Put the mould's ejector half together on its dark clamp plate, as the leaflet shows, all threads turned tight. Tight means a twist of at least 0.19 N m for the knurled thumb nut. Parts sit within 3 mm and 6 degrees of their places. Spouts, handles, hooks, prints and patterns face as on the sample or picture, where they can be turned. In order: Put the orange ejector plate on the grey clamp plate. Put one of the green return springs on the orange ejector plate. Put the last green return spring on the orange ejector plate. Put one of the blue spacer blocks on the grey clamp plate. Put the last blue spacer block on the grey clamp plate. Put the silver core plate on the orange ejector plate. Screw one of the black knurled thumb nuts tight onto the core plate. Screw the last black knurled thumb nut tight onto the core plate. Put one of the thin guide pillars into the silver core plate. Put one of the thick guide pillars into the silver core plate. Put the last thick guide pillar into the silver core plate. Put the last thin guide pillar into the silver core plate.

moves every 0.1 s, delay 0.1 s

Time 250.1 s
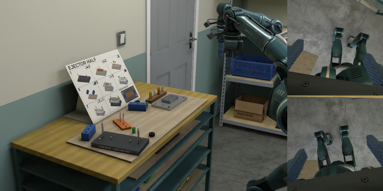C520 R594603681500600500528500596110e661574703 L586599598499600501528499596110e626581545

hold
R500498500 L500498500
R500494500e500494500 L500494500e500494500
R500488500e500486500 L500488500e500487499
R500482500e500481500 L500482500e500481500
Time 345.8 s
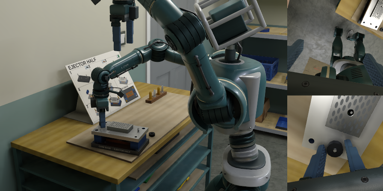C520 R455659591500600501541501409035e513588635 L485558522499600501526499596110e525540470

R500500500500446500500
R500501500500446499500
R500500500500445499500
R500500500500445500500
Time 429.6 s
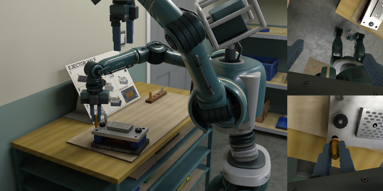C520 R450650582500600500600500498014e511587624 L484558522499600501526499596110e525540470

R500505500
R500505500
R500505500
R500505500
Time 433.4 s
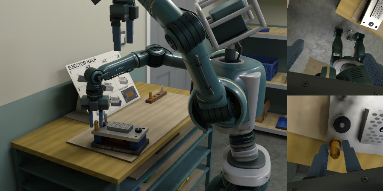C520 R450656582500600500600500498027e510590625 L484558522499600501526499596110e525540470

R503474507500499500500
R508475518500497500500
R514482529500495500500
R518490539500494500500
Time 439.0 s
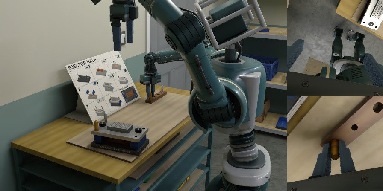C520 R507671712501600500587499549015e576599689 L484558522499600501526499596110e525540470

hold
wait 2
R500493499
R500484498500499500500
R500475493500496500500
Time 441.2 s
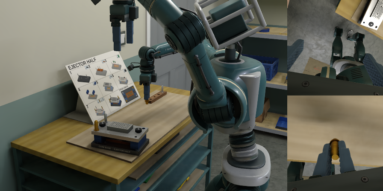C520 R502648639501600501517499599014e562587685 L484559522499600501526500596110e525539470

R496498445499484500500e462489479
R496499445499483500500e462490476
R496500446500483500500
R496500448500483500500
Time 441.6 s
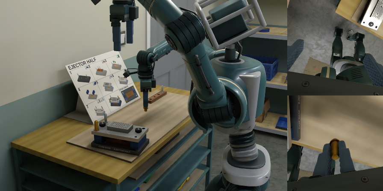C520 R500647612501600501489499599014e542581672 L484559522499600501526500596110e525539470

R497501452499482500500
R497501458499482500500
R497502464500483500500
R498504471500485500500e482499479
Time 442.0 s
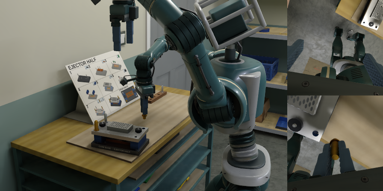C520 R499648595501600501466500594014e531580663 L484559522499600501526500596110e525539470

R499505477499488500500e487500483
R499505485499493500500
R499505492500496500500
R499503497
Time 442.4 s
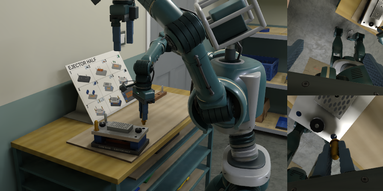C520 R499650586501600501452500588014e525581655 L484559522499600501526499596110e525540470

hold
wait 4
R501500501
hold
hold
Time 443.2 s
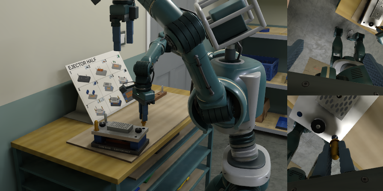C520 R499651586501600501452500588014e524581654 L484559522499600501526499596110e525540470

hold
R500501500
R499502499
R499503499
R500504499
R500505500
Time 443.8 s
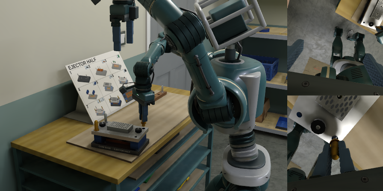C520 R498651586501600501452500588014e524581654 L484559522499600501526499596110e525540470

R500506500
R500505500
R500505500
R500505500
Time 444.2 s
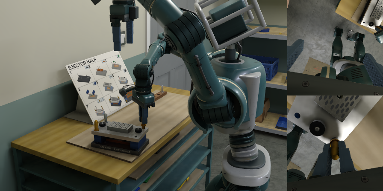C520 R498654586501600501452500588014e523583654 L484559522499600501526499596110e525540470

R500505500
R500507500
R500509500
R500510500
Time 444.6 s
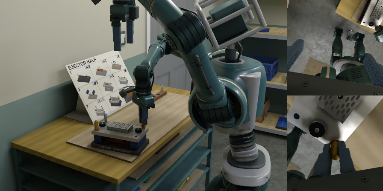C520 R498655586501600501452500588014e523583654 L485558522499600501526499596110e525540470

R500510500
R500511501
R500512501
R500512500
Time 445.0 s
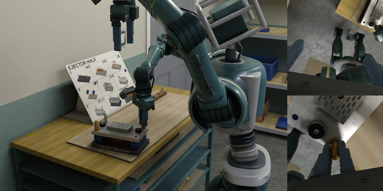C520 R498657586501600501452500588014e523584654 L485559522499600501526499596110e525540470

R500513500
R500515500
R500518500
R498501500
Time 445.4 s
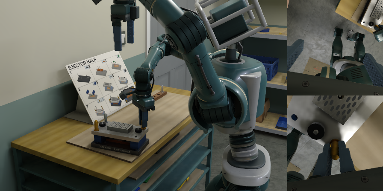C520 R498657586501600501452500588014e523585654 L485558522499600501526499596110e525539470

R499501500
hold
hold
hold
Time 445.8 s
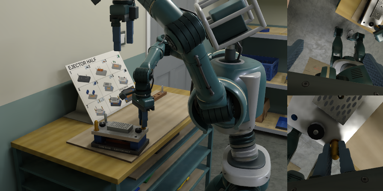C520 R498657586501600501452500587014e522585654 L485558522499600501526499596110e525540470

hold
R500500500
hold
R500499500
hold
hold
R500499500500500500513
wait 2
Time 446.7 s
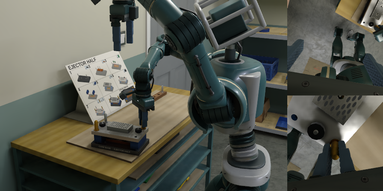C520 R498657586501600501452500587016e523585654 L484558522499600501526499596110e525540470

hold
R500497500
R500490500
R500481501
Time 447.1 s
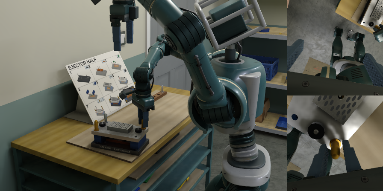C520 R498656586501600501452500587027e523585654 L484559522499600501526499596110e525540470

R501472503500501500500
R502470510500505500500
R504474521500512500500
R506483534500518500500e526490526
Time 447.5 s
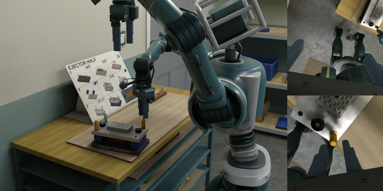C520 R499644589501600501457500590027e528579658 L484559522499600501526499596110e525540470

R508491545500524500500e533495533
R509496551500526500500e538501536
R509499553500524500500e540505534
R509500553500521500500e542508531
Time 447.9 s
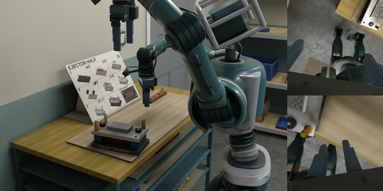C520 R502641606501600500486500599027e539578669 L484558522499600501526499596110e525539470

R510500554500520500500e543509527
R510500554501519500500
R509500553501518500500
R509501554501518500500
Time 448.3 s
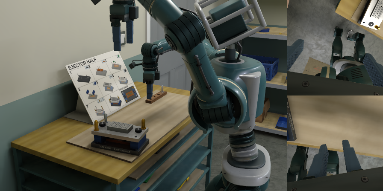C520 R506640629501600500516500599027e558582682 L484558522499600501526499596110e525539470

R509501554500517500500
R509501554500516500500
R509501553501516500500
R510502553501517500500
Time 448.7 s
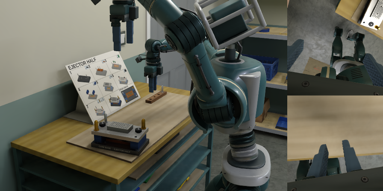C520 R510641652500600499541501591027e575589688 L484559522499600501526499596110e525539470

R510502553501516500500e525508502
R509503554500516500500
R509503554500517500500
R510504553501517500500
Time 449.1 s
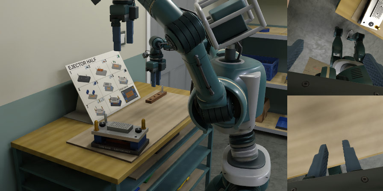C520 R514642675500600499562500578027e587594690 L484559522499600501526499596110e525540470

R509504553501517500500
R509504553501517500500
R509505553501518500500
R509506552500519500500
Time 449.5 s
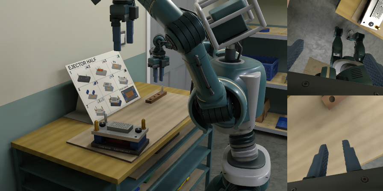C520 R518644698500600500580500559027e592597690 L484559522499600501526499596110e525540470

R509508552500521500500
R508509551501522500500
R507510549501524500500e488494499
R506512544501523500500
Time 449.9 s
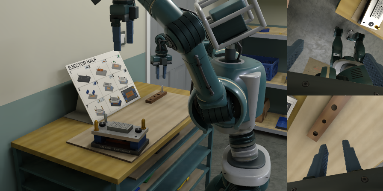C520 R522647721501600499595500532027e589598690 L484559522499600501526499596110e525540470

R505514537501521500500
R504516526501516500500
R501513516501509500500
R500508508501504500500
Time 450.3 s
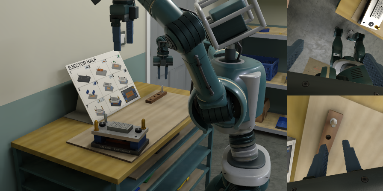C520 R525653737501600500600499502027e583596690 L484559522499600501526499596110e525539470

R500503503
hold
hold
hold
R499504503
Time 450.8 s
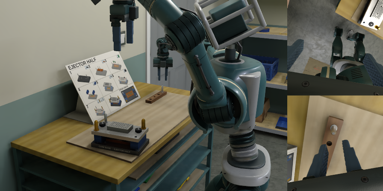C520 R525655739501600501600499498027e581597690 L484559522499600501526499596110e525539470

R499508506499500501497
R500514507
R500519507
R500522505
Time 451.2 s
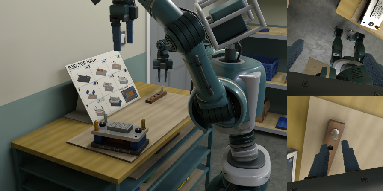C520 R525659742500600500600500498024e579598690 L484559522499600501526499596110e525539470

R499522503
R500520501
R500517500
R500512500
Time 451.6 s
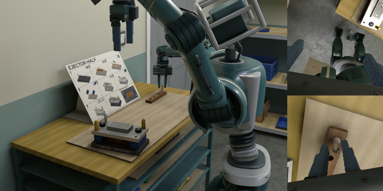C520 R525668743500600500600500498024e576601690 L484559522499600501526499596110e525539470

R500507500
hold
hold
R500500500500500500476
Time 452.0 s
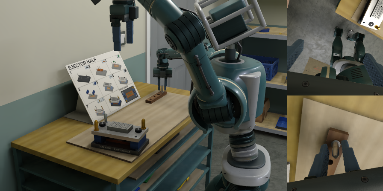C520 R525671743500600500600500498024e576602690 L484559522499600501526499596110e525539470

hold
hold
hold
hold
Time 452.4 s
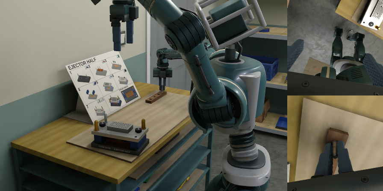C520 R525671743500600500600500498010e576602690 L484559522499600501526499596110e525539470

hold
R500493500
R499485499
R499474495500499500500
R498465489
